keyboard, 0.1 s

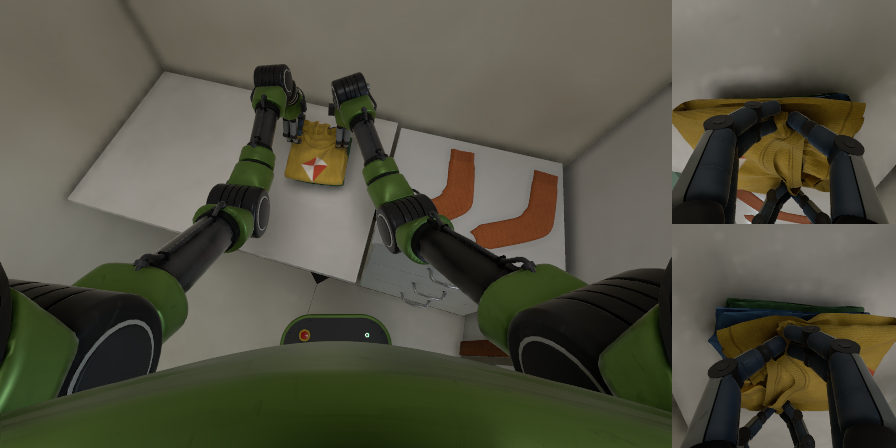R 17 722 603, -7 99 -10, 1 -10 -100, 0, tips 0 -6 141, 12 8 144, -12 9 144. L -123 726 626, 2 99 -15, 33 14 93, 8, tips 0 12 143, 12 -12 145, -12 -13 145. Base. Camera 1572, 0 92 40, 100 0 0

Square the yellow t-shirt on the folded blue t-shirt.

R> w1 k1 thumb 0 1 0 L> w2 k1 x8
